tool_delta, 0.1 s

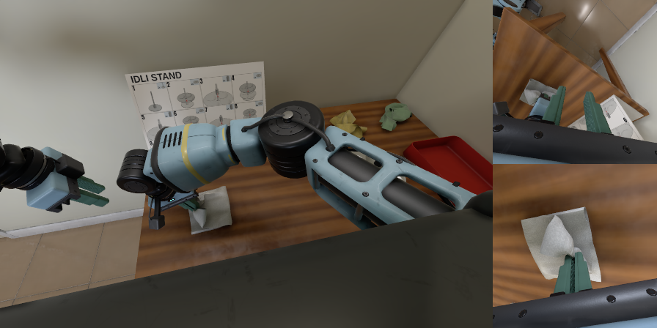R -152 523 235, 31 95 6, -91 32 -25, 3. L -331 390 202, 21 97 16, -58 -1 81, 29. Base. Camera 563, 0 80 60, 100 0 0

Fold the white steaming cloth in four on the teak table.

R500506508500499500502 L500500500
